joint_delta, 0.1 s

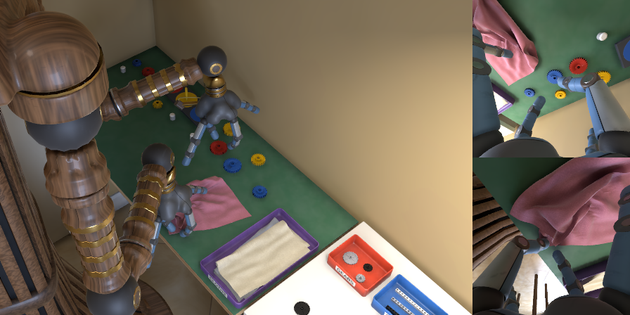R joints -81 -17 23 106 -2 -93 113, 327 -22 802, 9 -12 -99, 58 -80 15, 17, tips 0 -19 179, 145 0 158, 0 18 179, -145 0 159. L joints 60 -2 -65 107 5 -101 -62, 543 159 907, 7 -12 -99, -36 92 -14, 44, tips 0 32 179, 146 0 158, 0 -32 179, -146 0 157. Torso joints 583. Base. Camera 21 -1018 2297, 29 59 -75, 91 -41 3

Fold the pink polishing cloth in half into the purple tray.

R505492502504501502495500t500500500i500500500m500500500r499500499 L500501500500501500501501t500500500i500500500m500500500r501500500 B500500500
